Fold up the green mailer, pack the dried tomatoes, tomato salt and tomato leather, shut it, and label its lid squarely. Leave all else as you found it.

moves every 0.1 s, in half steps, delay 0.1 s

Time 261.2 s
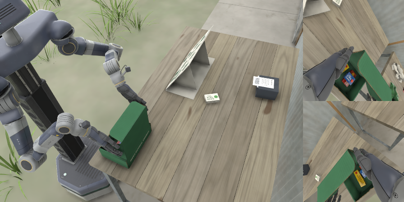C550 R445721395572538558521567429030t555604574i527643597m505653602r483645597l461621588e346735372 L457721421501538408432433471029t556396574i526357597m505347602r482354596l461380588e428716528

R508498516t498501501 L493498481e510504473
R496500500496496497500t499500501r499497503 L501500506501502497500r501504504e502494510
R482504475488482499500t501500500r499496504 L511504532506516490500e489486543
R474506459482474500500r499497503 L514506549513526485500e482480564
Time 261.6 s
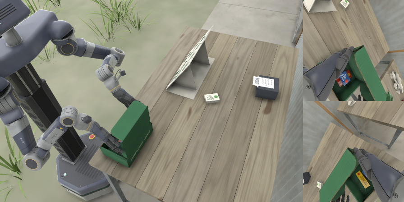C550 R445721395574540555521564426029t555604575i527643597m505653602r483643600l461621588e345735372 L458722421507539408430436467029t556396574i526357597m505347602r482357600l461380588e429715529

R471508454478472500500r499499501 L516506552515530484500e481474567
R475508457478472500500t499500500r499499500l500499500 L515506546514530482500r501500500e485470558
R482504466478472501500t500499500r500503497 L514504533516530482500r500498498
R490502478477470502500t500500501r500504496 L510502522516528483500r499497497
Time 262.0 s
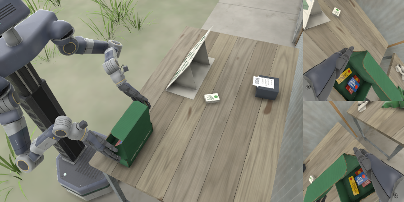C550 R440723387563548561535552423029t555604574i527643597m505653602r482641601l461620589e338735369 L460723430494548412418448477029t556396574i526357597m505347602r483358601l461380588e425709542

R495500485476470500500t501500500l499504495 L508500512516528483500
R497500488478470500500e498478468 L505500506514530482500
R498498492478470500500 L505498506514530482500
R499498489476472500500 L505498506516530483500
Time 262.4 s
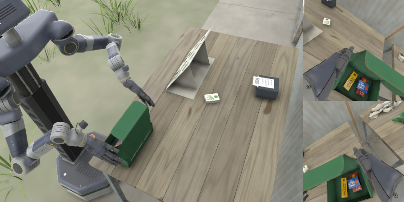C550 R439724384548559565553539425030t556604574i527643597m505653602r482645598l461620589e338730363 L462724433482559421408461491029t556396574i526357597m505347602r482355598l461379588e428702545

R499498489476472500500t501500500 L508498507516530483500e519458507
R498498487478472501500 L508498507516528482500e516460506
R498498487478470501500t499500500 L509498509516528482500e513464505
R499498485478470500500t497501500 L509498509514530482500e512468501
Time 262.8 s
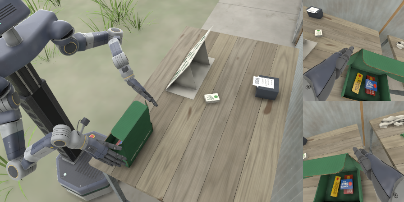C550 R439724381533571562569527433030t558603574i527643597m505653602r482645598l461621588e339725356 L464724435475571434404474508029t556396574i526357597m505347602r482355598l461379588e431693547

R499498485478472500500t496501500 L511498510514530482500
R500498482476472500500t499501500 L514498511516530483500
R500498482476470500500 L515498513516528483500
R500498480478470500500 L515498513514528482500
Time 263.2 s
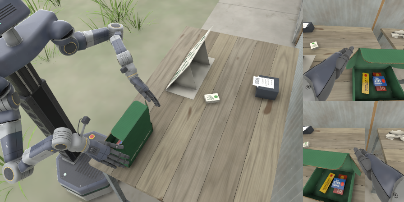C550 R439724376518583553584515448029t555604574i527643597m505653602r482645598l461621588e340719351 L467725438471583452406485530029t556396574i526357597m505347602r482355598l461379588e433687547

R500496478478470500500 L517496512514530482500
R500496478476472500500 L517496512516530482500
R502496477476472500500e509466476 L518496514516530482500e512474492
R501496475478470501500 L520496515516530482500
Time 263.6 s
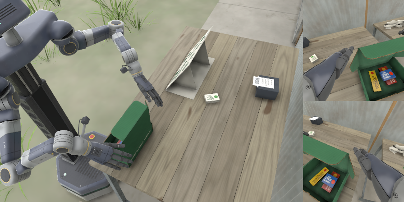C550 R439724371508590542593508464029t556604574i527643597m505653602r482645598l460621588e342713346 L471725441473590466412492548029t556396574i526357597m505347602r482355598l461379588e435682546

R502494472478470500500 L522494514516528482500
R505494473478472500500 L524494513515528484500
R505494473478472500500 L524494513515530484500
R505492473478470500500 L525494515516530482500
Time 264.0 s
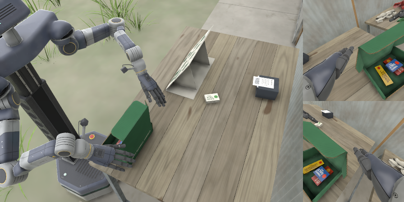C550 R440723365500596527599504485029t555604574i527643597m505653602r482645598l460621588e345707342 L477724445479596482424495565029t556396574i526357597m505347602r482355598l461379588e437678544

R506492471476470500500 L527492514516530482500
R508492470476472500500 L526490512516530482500e514482482
R508490470478472500500 L527490511514528482500e511482486
R507490477482476500500 L522492509511522486500
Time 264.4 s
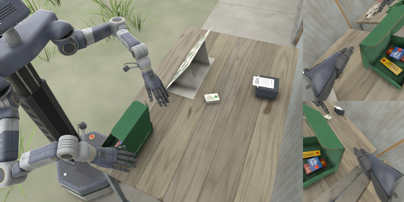C550 R442722356495600507599504510029t555604574i527643597m505653602r482645598l460621588e348701340 L484722448492600499443496582029t556396574i526357597m505347602r482355598l461379588e440675541

L510496506506512493500
R499500498
R497500499500500500500
L498498501
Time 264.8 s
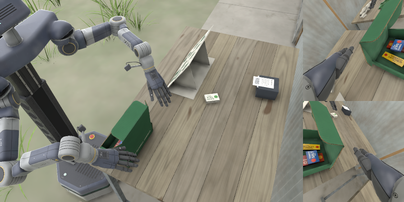C550 R443721355495600502599504515029t555604574i527643597m505653602r482645598l460621588e349699339 L486722449495600502447496585029t556396574i526357597m505347602r482355598l461379588e440674540

hold
Lt502501501i500501501l499497497
Lt517516510i499508509m500505505r500501501
Lt521544528i497516516m500519515r502509508l501501501
Lt502573543i495531523m499530519r503518515l505508508
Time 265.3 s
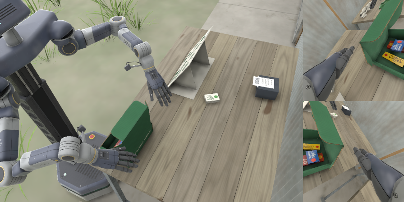C550 R443721354495600502599504515029t555604574i527643597m505653602r482645598l460621588e349699339 L486722449495600502447496585038t571412585i525364606m505354609r483358601l460378586e440674540

Lt461589540i496524516m499535515r504529519l508511511
Lt442575522i498520511m500527509r503526514l509512511
Lt454545505m500516504r502519508
Lt476520497l503504503
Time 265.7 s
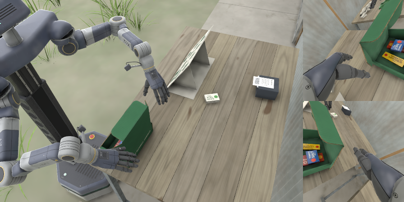C550 R443721355495600503599504515029t555604574i527643597m505653602r482645598l460621588e349699339 L486722449495600502447496585095t530500626i521392623m504389625r487387619l469390598e440674540

Lt491507498l502504503
Rl500500499 Lm500501500
Rt509494504i499496505m500498502
Rt522470519i497490511m500489510r501495505
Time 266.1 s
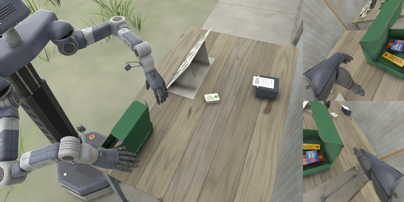C550 R443721355495600503599504515029t556604574i527643597m505653602r482645598l461620589e349699339 L486722449495600502447496585096t515512623i521394624m504394626r487393621l472395602e440674540

Rt516440537i496476521m499473519r503487512l503499502
Rt484416545i495469522m499462519r504474519l507493507
Rt446414532m499471513r504470517l509489510
Rt445440513i498485507m500482505r503478511l507492507
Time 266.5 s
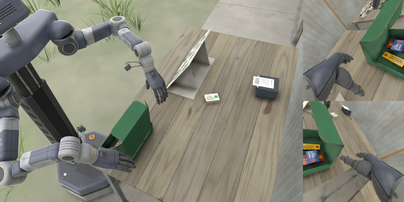C550 R443721355495600503599504515080t553519624i521612622m504616624r486619617l468612596e349699339 L486722449495600502447496585096t515512623i521394624m504394626r487393621l472395602e440674540

Rt468468499m500491501r502487505l504495504
Rt487488497l502495503
Rt493496499
Rm500499500
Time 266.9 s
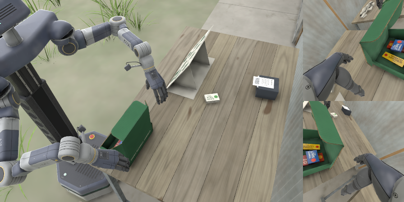C550 R443721355495600503599504515096t518488623i521606624m504607625r488607622l471604602e349699339 L486722449495600502447496585096t515512623i521394624m504394626r487393621l472395602e440674540

hold
hold
hold
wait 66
R502502513500502500500t500506501i500494501m500496500r500497500l500498502 L497502488502502499500t500492501i500506501m500503499r500505500l500503502
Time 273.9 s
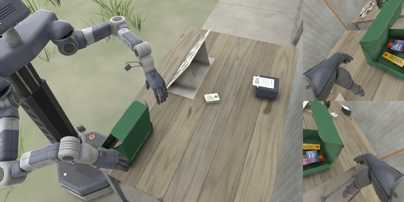C550 R443721355495600503599504515096t515488623i521606624m504606625r488607622l472604602e349699339 L486722449495600502447496585096t515512623i521394624m504394626r487393621l472395602e440674540

R506504522500504500500t500514501i500484501m500488500r500488500l500492505 L495504476502504499500t500484501i500516501m500512499r500513500l500509505
R509506524500504500500t501514501i500485501m500488500 L496504469500504500500t500485501i500515501m500512500r500513500
R509506524499504498500t501510501i500490500m500488500r500489500l501493504e512496501 L496506469500504500500t500493500i500506500m500513500r500513500l500509504
R508504527499504498500m500495500r500496500l501492503e512496501 L496506469500504500500t500496500i500504500m500506500r500506500l500504502
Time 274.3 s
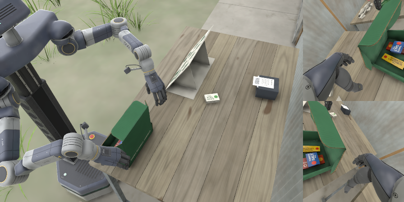C550 R445723359495600503599504512074t515502626i521590625m504593625r488594622l472596607e351700340 L486723443495600503450495586073t515497624i521409625m504407625r487408621l472405607e443675535

R507504525500504500500m500495500r500496500l500496502 L495504471499504498500m500505500r500504500l500503501
R507506525500504500500t499501498m500497500r500496500l500498501 L495504471499504498500t500492500i500504500m500500501l501503501
R509506524500504500500t499500500i500496500m500496500 L495506471500504500500t500499500i500501500m500502500l500502501
R508504523500504500500t500500499i500499500m500499500 L495506471500504500500l500502501e511500473
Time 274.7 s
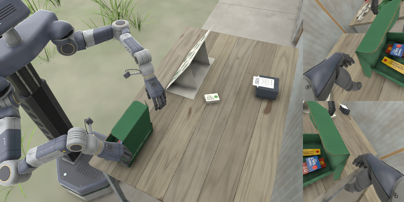C550 R447724365495600503599504509068t515505625i521587625m504588625r488589622l473590609e354700341 L485725436495600503452495588065t515491624i521413625m504411626r487411621l472409608e445676530

R507504525500504500500t500506500i500497500m500498500 L493504472500504500500e510496475
R505504529t501516499i500493500m500496500 L484502476
R500502529t500501500i500502500m500501500 L475500481
R497500530t500495500m500502500 L473500484
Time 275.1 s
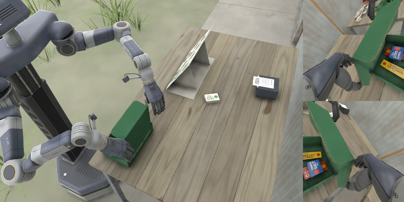C550 R449725370495600503600505507055t515514624i521582625m504585625r488589622l473590609e356701342 L483726431495600503454495589067t515494624i521412625m504412625r487411621l472410609e447675526

R495500531 L473500489
R494502529t500495500 L471502490
R492502530t501497500 L469502490
R489504534 L465504492
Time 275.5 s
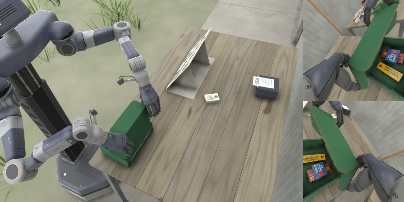C550 R448726377495600503600505507068t514505625i521588625m504588625r488589622l473590609e358702343 L477726428495600503454495589067t514494624i521412625m504412625r487411621l472410609e447675526

R487506537499500498500e502502504 L462508494499500498500
R480510536494502492500 L458512500496500491500
R472514533490502485500t502500500 L456514505490500485500e489506527
R467516529487500477500t502501500 L459516511487500477500
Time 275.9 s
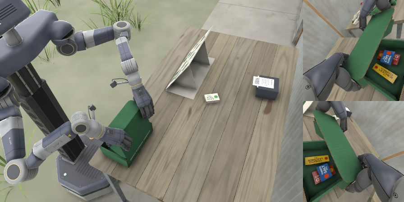C550 R444728384501600499600499506069t514504624i521588625m504588625r488589622l473590609e355705344 L469729428502600499454501589067t513494624i521412625m504412625r487411621l472410609e445676530

R468518522484500470500t503502500 L463516515484500470500t502500500
R469522519483500468500 L466520516481500469500t503500500
R470524516483500468500t503502500 L467522515481500469500
R472526515481500469500t503502500 L472524515483500468500
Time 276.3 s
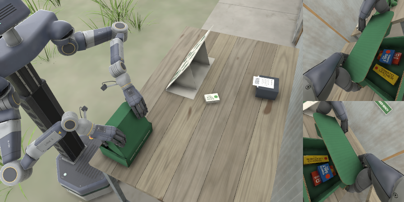C550 R438733388527595485596474509068t515505624i521588625m504588625r488589622l473590609e341717348 L462733431527595484458526587067t514495624i521412625m504412625r487411621l472410609e438687540

R474528515481500469500t503502500e426550540 L474526515483500468500t504499501
R474530515482500471500t503502500e419544545 L476528514484500470500
R475530512484500470500t502503500e417542553 L476530514483498468500e404600526
R478532510483500468500e417534555 L477532513483498468500e386600521
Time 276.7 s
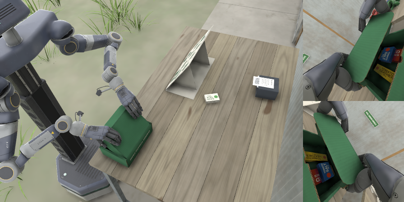C550 R434738390546585474589456513067t515506624i521588625m504588625r488589622l473590609e323727358 L458739433546585474465544583067t515494625i521412625m504412625r487411621l472410609e420709547

R481530511482500471500e426524550 L480530509484500470500
R487520510490500483500 L488518503491500480500
Rt502501501
R501502502 Lt501498500i500502500m500501500r500506500l500506500
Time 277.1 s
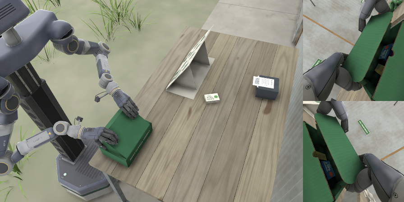C550 R431742392557576468582445517066t515507624i521588625m504588625r488589622l473590609e313730366 L455742434557575468472555579067t515494625i521412625m504412625r487411621l472410609e403721548

R500500500500500500500 Lt500493500i500505500m500502500
R498500501 Lt500489500i500507500m500503500
Lt501491500i500505500
Lt502495500i500505500m500503500r500503500l500502500
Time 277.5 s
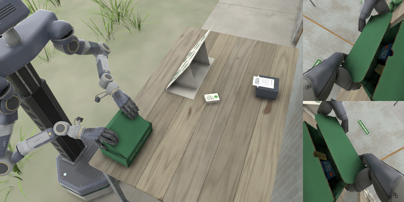C550 R432742392557576468582445517067t515506625i521588625m504588625r488589622l473590609e313730365 L456742434557575468472555579060t514489625i521414625m504415625r487417621l472416609e403721548

Lt502499500r500504500l500503500
Lt502500500i500504500m500501500
R493490499502502504500 L510492511504502503500t502501500
R480474496505502511500 L530476526507508506500i500503500
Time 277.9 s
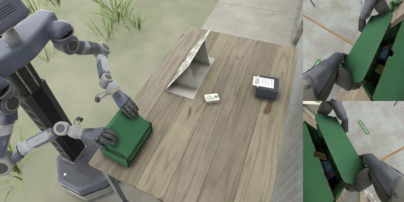C550 R431741392556576468583446516067t515506625i521588625m504588625r488589622l473590609e313730365 L456742435556576468472554579060t514490625i521415625m504416625r487421621l472419609e405719549

R480468494510502517500 L542478524511514508500t501500500i500502500m500499500
R489472496513504523500t499499499 L544494504514520511500t499504500i500496500m500496500r500491500l500495501
R496476497514504524500i500499500 L542506487515524513500l501493500
R497482499512502521500t498499500 L534506484512520512500l501495500
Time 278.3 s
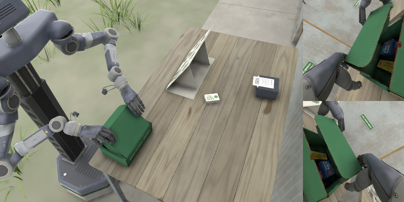C550 R428735391541588476591460509067t516506624i521588625m504588625r488589622l473590609e321728360 L467741436543584468482543589065t515493625i521413625m504413625r487413621l473413609e426693551

L515502491
Ll500499500
Ll500498499
hold
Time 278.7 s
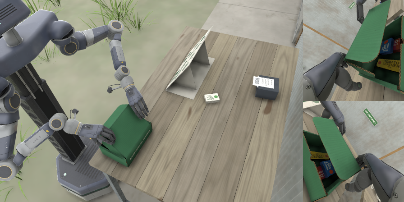C550 R428735391539589477592462509067t515506625i521588625m504588625r488588622l473590609e323727359 L467741435541585469483541590067t515494625i521413625m504413625r487412621l473411609e431686549

hold
R499494498506500508500 L512504492506508504500l500499500
R499486498510502515500i501499500 L524506486511516510500
R499484498510502517500 L532506483512518512500
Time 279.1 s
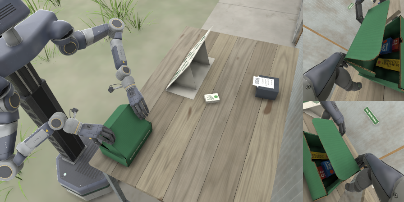C550 R428733391533592480594467507067t515506625i521588625m504588625r488588622l473590609e327727357 L470742434536588470487537592067t515494625i521413625m504413625r487412621l473410609e437676544

R499486498511502519500 L530508484511518510500
R497482499512502521500 L533508485514522511500
R496480500515502522500 L538508482517524512500
R496480500516502524500 L543508478518524514500
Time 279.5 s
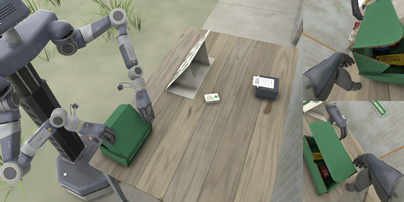C550 R427730391518598489598482503067t515506625i522588625m504588625r488588622l473590609e338723353 L478745430524594475500526597067t515494625i521413625m504413625r487412621l473410609e446653523

R496480500516502524500i499500500 L540510477516524515500e515466387
R497482504514504524500 L537510476515524513500e512502408
R502482510514506524500 L529514473517526512500e511524415
R515488533511510519500 L513518463517528508500e509538421
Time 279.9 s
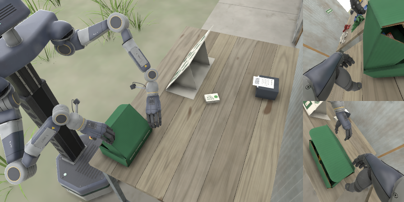C550 R426726392499600500600501499067t515506625i521588625m504588625r488588622l473590609e349716350 L486747424510598484517514598067t515494625i521413625m504413625r487412621l473410609e449650501

R528494551506514513500 L496522453515528504500e506546429
R535498561504516509500 L474526441513528498500e504550438
R540500565503518505500 L456526430508530494500e499548447
R539502568503518505500 L445528426506530490500e498550448
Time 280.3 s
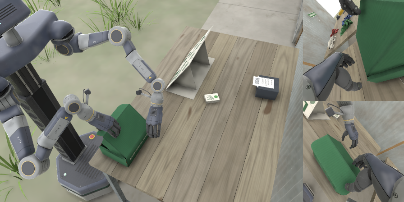C550 R435726407490599505598510486067t515506625i521588625m504588625r488588622l473590609e367711355 L480754410508599492541504591067t515494625i521413625m504413625r487412621l473410609e450660487

R535502561501516506500 L450526431506528490500e490546451
R522500536499510503500 L468514460504516494500e494530469
R506498513 L488502488
hold
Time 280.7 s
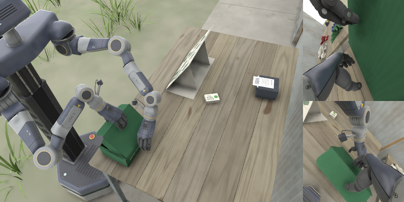C550 R439726413488599506597513480067t515506625i521588625m504588625r488588622l473590609e377708361 L475757402511599494550500587067t515494625i521413625m504413625r487412621l473410609e449666481

R496500500502500499500
hold
R498500501
hold
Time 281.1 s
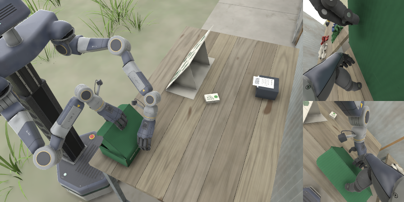C550 R439726413489599507597512480067t515506625i521588625m504588625r488588622l473590609e376709360 L475757402511599494550500587067t515494625i521413625m504413625r487412621l473410609e449666481

hold
L497498504
hold
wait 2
R504500509501500502500 L491500504
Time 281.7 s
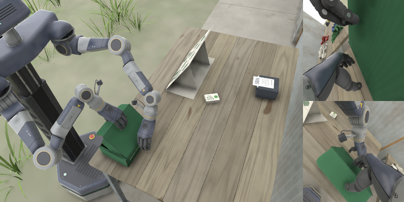C550 R439726414489599507597512480067t515506625i521588625m504588625r488588622l473590609e376709360 L475757402511599494550500587067t515494625i521413625m504413625r487412621l473410609e449666481

R511504519502500504500 L485502510
R514508520 L484502512e505504515
R512512516 L485500511e505508520
R507518510498500496500 L490500507
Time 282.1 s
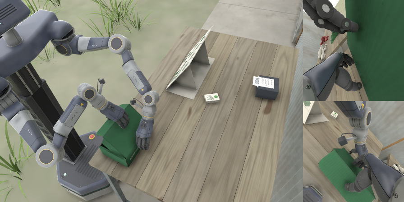C550 R442728417487599508597514480067t515506625i521588625m504588625r488588622l473590609e379708363 L472758404511599494550500587067t515494625i521413625m504413625r487412621l473410609e450665485

R501522502494500492500e490508498
R497522499491500486500e484508494
R496524500492500484500
R498524501493500486500
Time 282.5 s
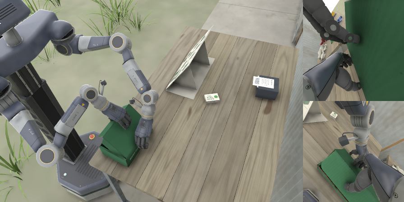C550 R442733417494600503598507479068t515505625i521588625m504588625r488588622l473590609e376711363 L472758405511599494550500587067t515494625i521412625m504413625r487412621l473410609e450665485

R502524499492500488500 L496498502
R502526499492500488500t500502499i501500500
R499526498494500487500t500504500i500498500m500499500r500494500l500494500 Li501500500
R492524502492500484500t500509500i500495500m500498500
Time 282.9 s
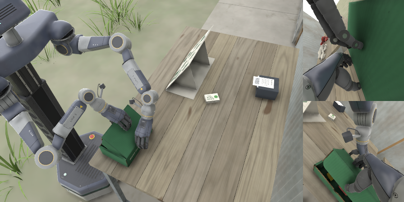C550 R443738417503600498598496479070t515503624i521588625m504588625r488588622l473590609e373715362 L472758405511599494549500587067t515494625i520412625m504413625r487412621l473410609e450665485

R487522506489500481500
R486522507488500479500t500509501i500494501m500497500r499497500l500498500
R484524508488500479500t500505500i500495500m500498500e479514499
R484524508489500481500t501502500i500496500m500499500 Li502500500
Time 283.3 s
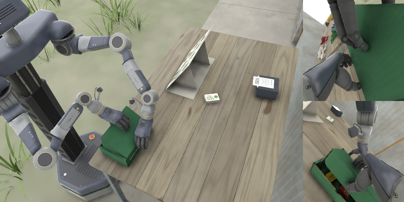C550 R441743418520597489596478481064t515507625i521587625m504585625r487582622l473583609e368718362 L471758405511599494549500587067t515494625i521412625m504413625r487412621l473410609e450665485

R485522510490500483500
R488514508492500488500t500501500i500497500m500501500
Rt500501500 Li501500501
Li500500501
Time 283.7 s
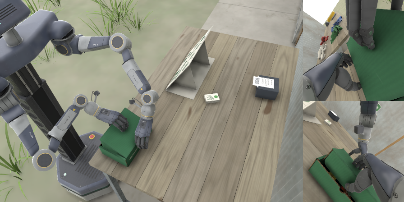C550 R440745419529594484593469482066t515506624i521588625m504586625r487581622l473583609e365721363 L471758405511599494550500587067t515494625i522413625m504413625r487412621l473410609e450665485

Rt500501500
Ri500497500
R490498498503502501500
R475490494508502498500 Li500500499
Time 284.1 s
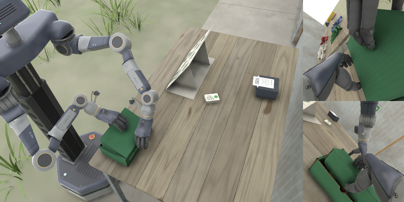C550 R439745419528595484593469482067t515505624i521588625m504586625r487581622l473583609e365721363 L471758405511599494550500587067t515494625i522412626m504413625r487412621l473410609e450665485

R465486492510504498500t499501500
R463484491512504497500
R467492496510504498500i500501500m500502500r500507500l500505500
R476508500i500502500 Li499500500
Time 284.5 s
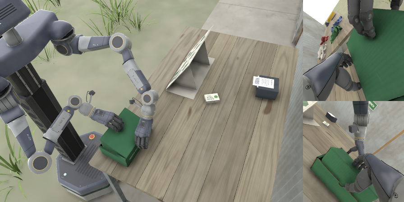C550 R433743418530595491592469477065t515506624i521585625m504586625r487581622l473583609e357723361 L471758405511599494550500587067t515494625i521413625m504413625r487412621l473410609e450665485

R482522504e487502495
R487528506501500502500e489502496
R489532505i500498501m500498500l500501500e488504499
R491532504e488506499
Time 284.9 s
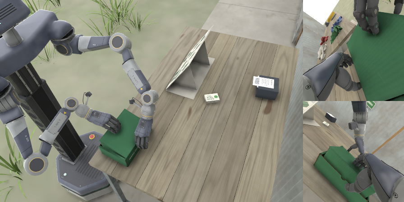C550 R429748419530595492592469475069t515506624i521589625m504590625r487588622l473588609e355724360 L471758405511599494550500587067t515494625i521412625m504413625r487412621l473410609e450665485

R493528503m500497500l500501500e491504500
R495524503i500498500l500501500e493502499
R495524503i500497500m500496500
R496522502
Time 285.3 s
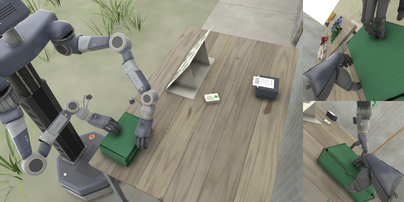C550 R428754419530595492592469476068t515506624i521588626m504590625r487588622l472590609e353725360 L471758405511599494550500587067t515494625i521412625m504413625r487412621l473410609e450665485

R496516502
R496510502i500500499m501495500
R498508501501500502500
hold
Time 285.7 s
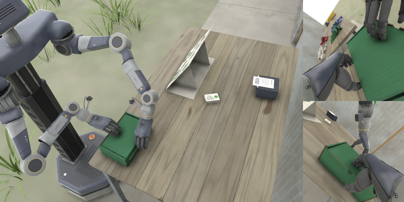C550 R428755419531595492591468475068t515506624i521587625m504590625r487588622l472590609e352725360 L471757405511599494550500587067t515494625i521412625m504413625r487412621l473410609e450665485

R498508501m500493501
Ri500501500 Le502510504
Rm500493501 Le504522514
Ri500501501m500492501 Le501534517
